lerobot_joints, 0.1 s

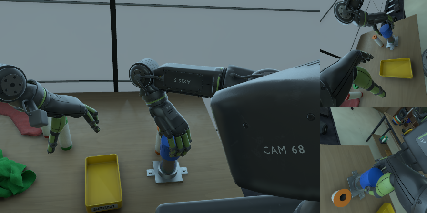R joints 99 -13 -107 51 -59 115 20, 437 39 131, 0 1 -100, -74 -68 -1, 52, tips 17 14 125, 22 80 125, 4 82 125, -13 74 121, -28 77 109. L joints 87 81 -72 115 109 -69 -22, 404 295 205, 0 0 -100, -57 82 0, 96, tips 15 12 123, 21 -106 124, 4 -106 125, -13 -107 122, -28 -104 102. Torso joints 371. Base. Camera -55 178 671, 77 -15 -63, -13 -99 8
{"right_j1.pos": 98.8, "right_j2.pos": -13.1, "right_j3.pos": -107.3, "right_j4.pos": 50.6, "right_j5.pos": -58.9, "right_j6.pos": 115.2, "right_j7.pos": 20.0, "right_grip.pos": 54, "right_thumb_x.pos": 17.1, "right_thumb_y.pos": 14.2, "right_thumb_z.pos": 124.5, "right_index_x.pos": 22.2, "right_index_y.pos": 80.4, "right_index_z.pos": 125.2, "right_middle_x.pos": 4.2, "right_middle_y.pos": 81.6, "right_middle_z.pos": 125.1, "right_ring_x.pos": -12.8, "right_ring_y.pos": 73.6, "right_ring_z.pos": 121.2, "right_little_x.pos": -27.8, "right_little_y.pos": 76.7, "right_little_z.pos": 109.1, "left_j1.pos": 87.1, "left_j2.pos": 81.5, "left_j3.pos": -72.3, "left_j4.pos": 115.2, "left_j5.pos": 109.0, "left_j6.pos": -68.8, "left_j7.pos": -21.8, "left_grip.pos": 100, "left_thumb_x.pos": 15.1, "left_thumb_y.pos": 12.0, "left_thumb_z.pos": 123.1, "left_index_x.pos": 21.1, "left_index_y.pos": -105.7, "left_index_z.pos": 124.2, "left_middle_x.pos": 4.0, "left_middle_y.pos": -106.2, "left_middle_z.pos": 125.3, "left_ring_x.pos": -12.5, "left_ring_y.pos": -106.9, "left_ring_z.pos": 121.5, "left_little_x.pos": -28.1, "left_little_y.pos": -104.4, "left_little_z.pos": 102.2, "t1.pos": 370.7, "forward.pos": 0.0, "left.pos": 0.0, "turn_left.pos": 0.0}

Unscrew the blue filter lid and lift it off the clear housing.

{"right_j1.pos": 101.8, "right_j2.pos": -13.8, "right_j3.pos": -108.3, "right_j4.pos": 60.9, "right_j5.pos": -68.8, "right_j6.pos": 114.4, "right_j7.pos": 1.0, "right_grip.pos": 38, "right_thumb_x.pos": 16.8, "right_thumb_y.pos": 60.1, "right_thumb_z.pos": 108.3, "right_index_x.pos": 20.0, "right_index_y.pos": 54.2, "right_index_z.pos": 119.4, "right_middle_x.pos": 4.7, "right_middle_y.pos": 65.0, "right_middle_z.pos": 121.0, "right_ring_x.pos": -12.6, "right_ring_y.pos": 71.1, "right_ring_z.pos": 120.5, "right_little_x.pos": -27.7, "right_little_y.pos": 77.3, "right_little_z.pos": 109.1, "left_j1.pos": 87.2, "left_j2.pos": 81.5, "left_j3.pos": -72.2, "left_j4.pos": 115.4, "left_j5.pos": 109.0, "left_j6.pos": -68.8, "left_j7.pos": -21.6, "left_grip.pos": 100, "left_thumb_x.pos": 15.1, "left_thumb_y.pos": 12.0, "left_thumb_z.pos": 123.1, "left_index_x.pos": 21.1, "left_index_y.pos": -105.7, "left_index_z.pos": 124.2, "left_middle_x.pos": 4.0, "left_middle_y.pos": -106.2, "left_middle_z.pos": 125.3, "left_ring_x.pos": -12.5, "left_ring_y.pos": -106.9, "left_ring_z.pos": 121.5, "left_little_x.pos": -28.1, "left_little_y.pos": -104.4, "left_little_z.pos": 102.2, "t1.pos": 370.7, "forward.pos": -0.1, "left.pos": 0.2, "turn_left.pos": 0.0}
